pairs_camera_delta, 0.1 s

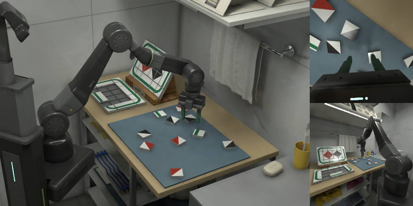R 160 72 2185, -2 87 50, 91 22 -34, 58. Base. Camera 1215, 2 -87 -50

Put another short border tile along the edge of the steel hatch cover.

position x=+26 y=+24 z=-20 rotation rx=+0.0 ry=-3.0 rz=-2.3 | base forward=+0 left=+0 turn_left=+0.0
